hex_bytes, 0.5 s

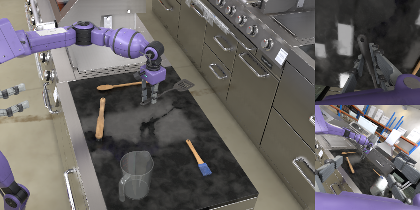R -400 744 970, 60 15 78, 79 -28 -55, 128. L 38 1106 1447, 0 100 -2, -66 1 75, 23. Camera 1190, 4 62 78, 100 -6 0

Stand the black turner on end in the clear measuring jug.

800800800800800800001BDF53F4489C4AB55C7FFF
